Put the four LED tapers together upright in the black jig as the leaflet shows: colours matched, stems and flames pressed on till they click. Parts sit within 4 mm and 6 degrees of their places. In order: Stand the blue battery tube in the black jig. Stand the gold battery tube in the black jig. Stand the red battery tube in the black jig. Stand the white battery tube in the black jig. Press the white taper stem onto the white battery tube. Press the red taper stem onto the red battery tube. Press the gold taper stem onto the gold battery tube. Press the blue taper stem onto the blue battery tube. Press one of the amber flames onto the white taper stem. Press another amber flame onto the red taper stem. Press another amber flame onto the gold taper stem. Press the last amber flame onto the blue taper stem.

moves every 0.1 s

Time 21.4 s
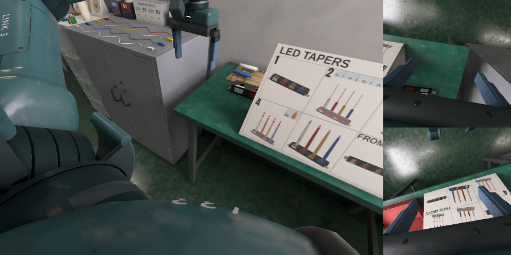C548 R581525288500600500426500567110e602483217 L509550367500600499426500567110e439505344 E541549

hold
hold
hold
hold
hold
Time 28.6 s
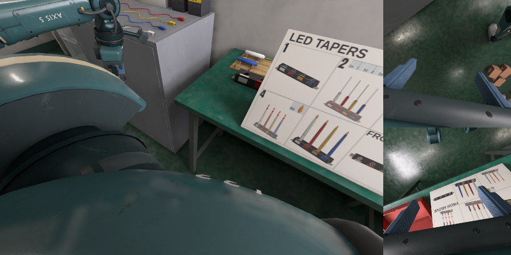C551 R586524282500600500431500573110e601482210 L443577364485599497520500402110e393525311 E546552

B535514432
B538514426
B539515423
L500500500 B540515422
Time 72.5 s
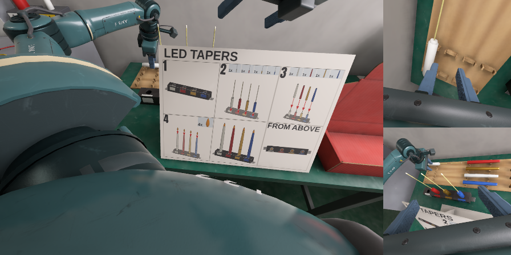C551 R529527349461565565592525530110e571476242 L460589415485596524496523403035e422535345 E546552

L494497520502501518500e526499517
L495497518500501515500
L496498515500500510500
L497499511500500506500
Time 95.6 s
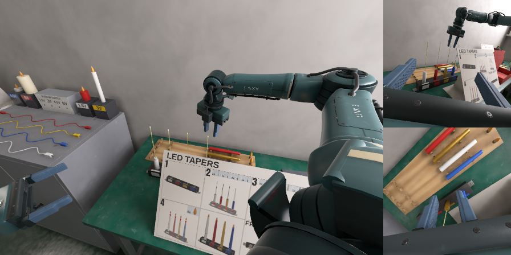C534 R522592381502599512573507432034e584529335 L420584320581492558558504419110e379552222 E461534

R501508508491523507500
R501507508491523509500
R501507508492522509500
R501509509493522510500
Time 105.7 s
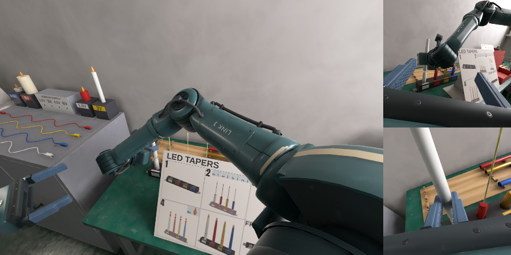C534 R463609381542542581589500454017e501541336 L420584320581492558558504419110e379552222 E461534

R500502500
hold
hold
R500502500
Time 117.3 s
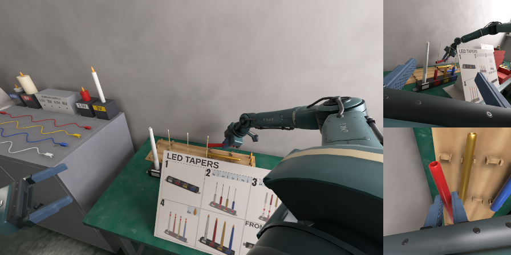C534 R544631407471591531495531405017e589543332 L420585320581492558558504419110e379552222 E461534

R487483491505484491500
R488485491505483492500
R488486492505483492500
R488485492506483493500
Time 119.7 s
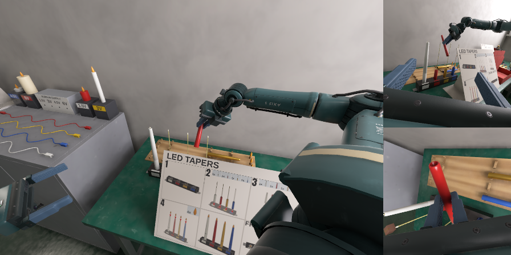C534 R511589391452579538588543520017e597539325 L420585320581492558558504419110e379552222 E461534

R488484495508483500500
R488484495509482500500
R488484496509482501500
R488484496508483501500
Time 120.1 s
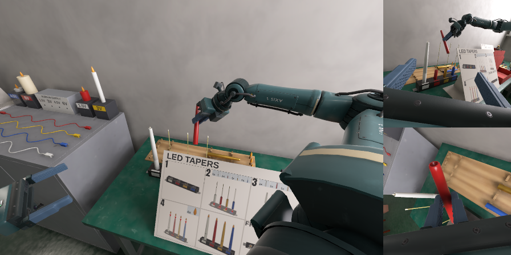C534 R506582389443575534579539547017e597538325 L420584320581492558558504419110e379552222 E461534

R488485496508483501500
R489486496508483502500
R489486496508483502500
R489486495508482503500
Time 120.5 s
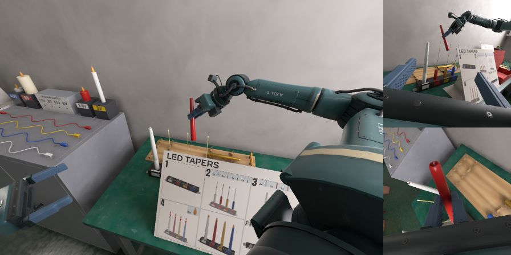C534 R501576387434570527564534569017e596538326 L420584320581492558558504419110e379552222 E461534

R489487495508482503500
R490487495508483504500
R490488495508483504500
R490488495508482504500
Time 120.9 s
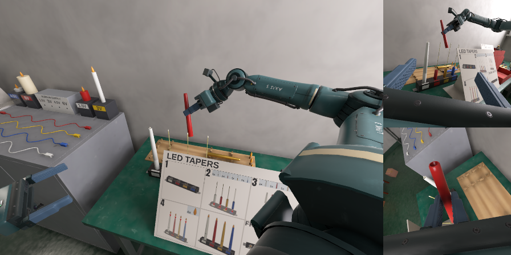C534 R496571385425564517543528586017e595538327 L420584320581492558558504419110e379552222 E461534

R489488495507482505500e493495506 Le499500500
R489488494507483506500
R490487494507483506500
R491490494506482505500
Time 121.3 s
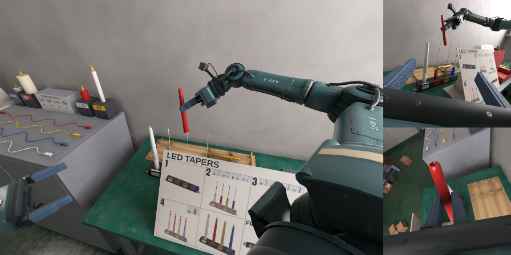C534 R492566383418557505521522595017e592536330 L421584320581492558558504419110e379552222 E461534

R491490494505482506500
R491490494504482506500
R492491494504482506500
R491491493503482505500
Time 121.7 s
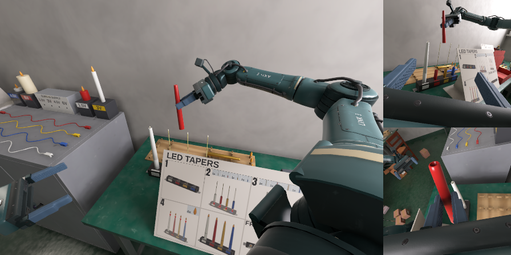C534 R488561380415550484490515598017e586535334 L420584320581492558558504419110e379552222 E461534

R491492493503482505500
R491492493503481505500
R491492493503481505500
R491492492503482505500
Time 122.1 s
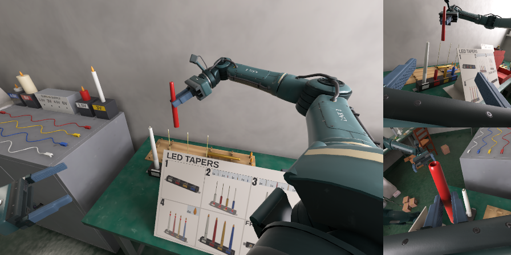C534 R484557377419545463463510592017e577535340 L420584320581492558558504419110e379552222 E461534

R490493492504482505500
R490494493504484504500
R490497493503487502500
R492499495502491501500
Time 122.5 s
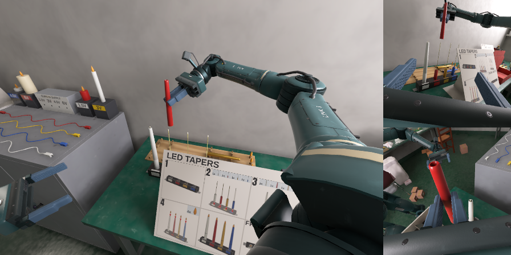C534 R481555375426543448444503583017e567535344 L421584320581492558558504419110e379552222 E461534

R494501496502494501500 L500500500
hold
hold
hold
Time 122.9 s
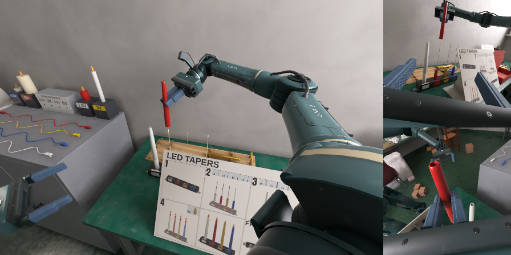C534 R479555373429543444438501579017e564535345 L420584320581492558558504419110e379552222 E461534

hold
R500505500
R500510499501500500500
R500517499
R500523499
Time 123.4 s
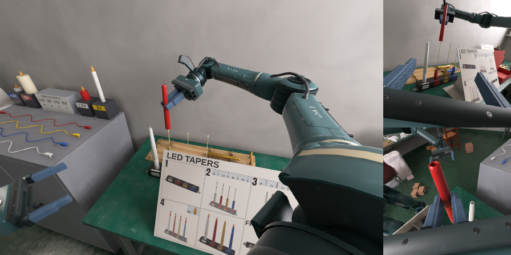C534 R479559373429543444438500579017e565536345 L420584320581492558558504419110e379552222 E461534

R499531500
R500536500
R500540500
R500544500e494512502
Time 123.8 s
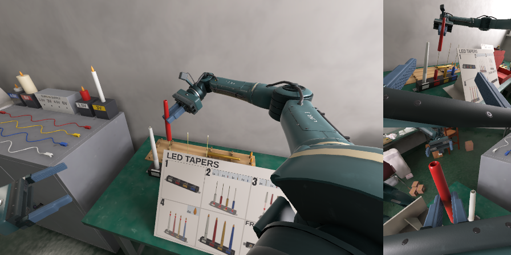C534 R479574373429543444438500578017e564542345 L420584320581492558558504419110e379552222 E461534

R500546500
R500545500
R500540500
R500533500
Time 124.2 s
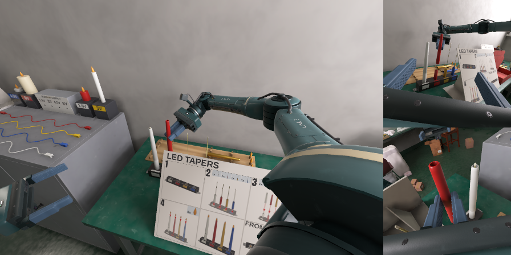C534 R479593372429543444438500578017e561549345 L420585320581492558558504419110e379552222 E461534

R500523501
R500514500
R500506500
hold
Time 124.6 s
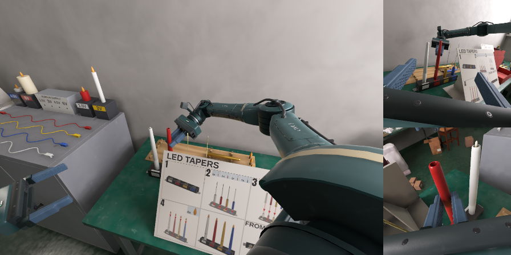C534 R479600372429543444438500578017e559552345 L420585320581492558558504419110e380552222 E461534

hold
hold
R499502500
R500505500
R500508500
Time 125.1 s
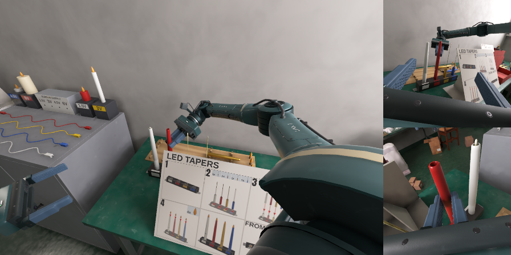C534 R479601373429544444438500578017e559552345 L420585320581492558558504419110e380552223 E461534

R500509500500500499500
R500510500
R500509501501500499500
R501513501501500498500
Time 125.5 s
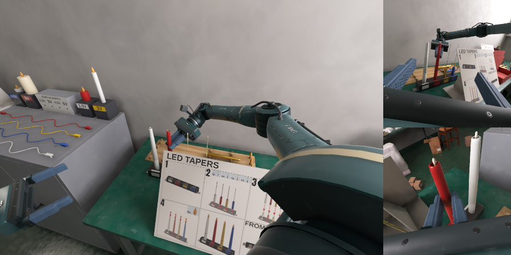C534 R478603373429543444438500578017e557554345 L420585320581492558558504419110e379552223 E461534

R501516500502500497500
R501517500
R502519500502500496500
hold
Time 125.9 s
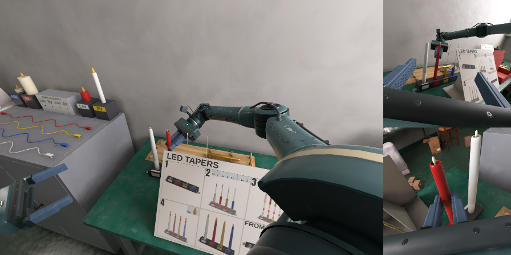C534 R478604373429544444438499579017e557554346 L420585320581492558558504419110e379552223 E461534

hold
R501512500501500497500
R501507500500500498500
R501501500500500499500
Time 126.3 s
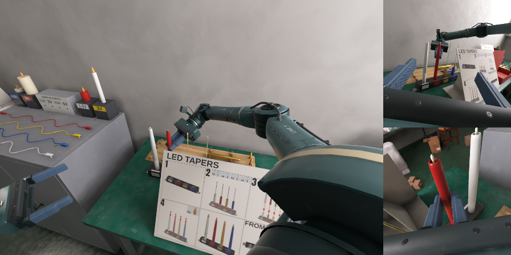C534 R478604373429544444438500579017e557554345 L420585320581492558558504419110e379552223 E461534

R501496500499500500500
R501493500
R500491500
hold
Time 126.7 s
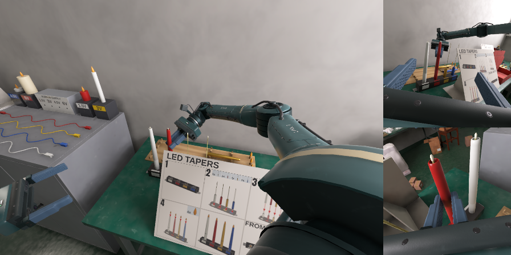C534 R479602373429543444438501579017e558553345 L420584320581492558558504419110e379552222 E461534

hold
hold
R500502500
R500503500
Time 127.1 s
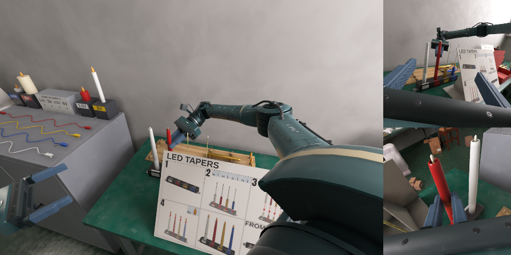C534 R479602373429543444438501579017e558553345 L420585320581492558558504419110e379552222 E461534

R500504500
R500504500500500500517
hold
hold
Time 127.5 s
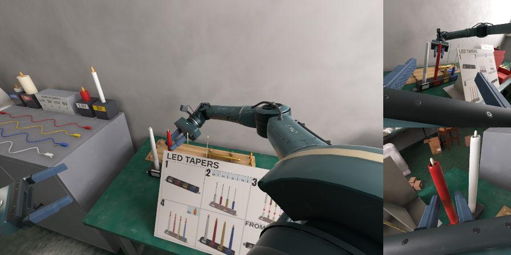C534 R479603373429543444438501579033e558554345 L420585320581492558558504419110e380552222 E461534

hold
hold
hold
hold
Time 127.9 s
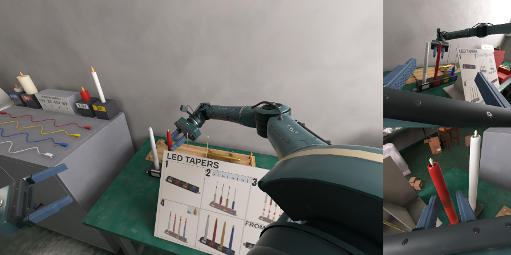C534 R479603373429543444438501579034e558554345 L420585320581492558558504419110e380552222 E461534

hold
hold
R501500501
R504499503
R508498506
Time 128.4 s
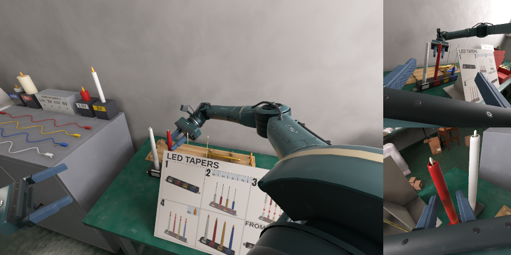C534 R479603373429543444438501579034e558554345 L420585320581492558558504419110e380552222 E461534

R512497509
R513496511
R510498509500503498500
R506501507500506496500
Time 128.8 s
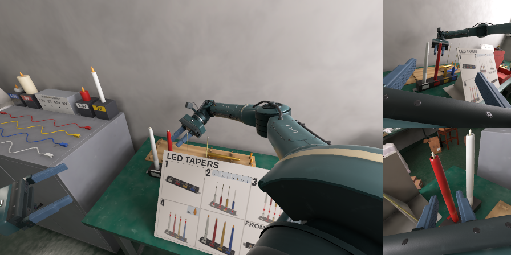C534 R484602377429544445439501579034e558553345 L420585320581492558558504419110e380552222 E461534

R505503507500511494500e518490498
R505504508499515491500
R507505509499518489500
R508506509499520489500
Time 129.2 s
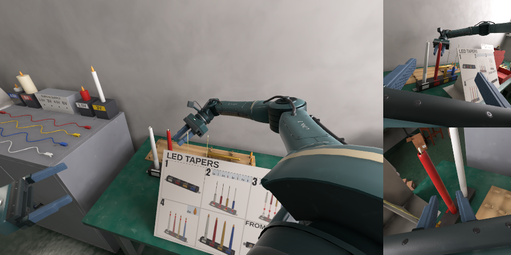C534 R486603380425553459457508590034e567549343 L420584320581492558558504419110e379552222 E461534

R508507508498521489500
R508506508497521489500
R507506508496521488500
R508506508496521489500
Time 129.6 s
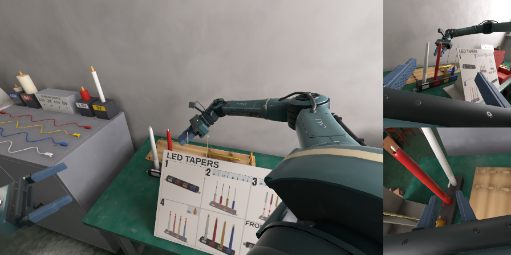C534 R490605384426564480488517598034e576544340 L420584320581492558558504419110e379552222 E461534

R509507507495521489500
R509507507494521490500
R509506507494521490500
R510506506493521491500
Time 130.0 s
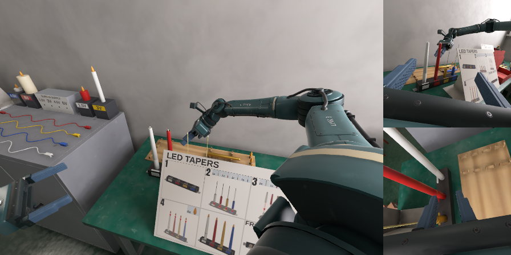C534 R493608386431572495517523596034e580541338 L420584320581492558558504419110e379552222 E461534

R511507506492522491500e503490499
R511508506491522492500
R510507505491521493500
R511508504490521493500
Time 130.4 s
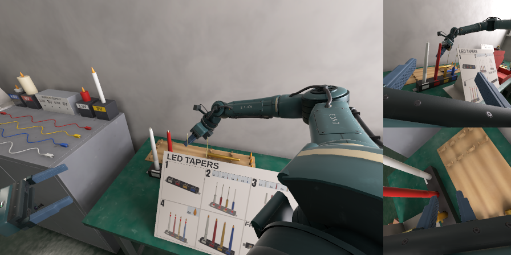C534 R498612389441581506548529583034e581539337 L420585320581492558558504419110e380552223 E461534

R511507505490522494500
R512508504490522494500
R512508504489522495500
R512507504489522496500
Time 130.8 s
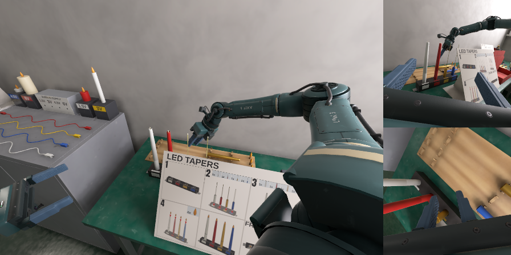C534 R503615391452587511576534555034e581538338 L420585320581492558558504419110e380552223 E461534

R512508503490522497500
R513508503490522497500
R513508503489522497500
R512508504489522498500
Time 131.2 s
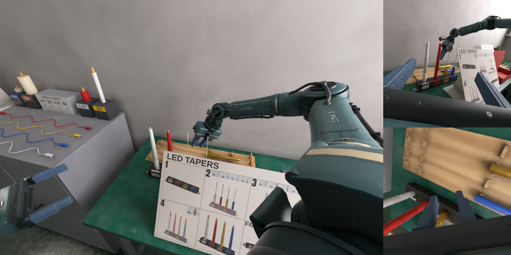C534 R508618392460591512590537523034e580537338 L420585320581492558558504419110e380552223 E461534

R512508503490522498500
R513508502490522499500e502506500
R513508503490523499500
R513509503489523499500
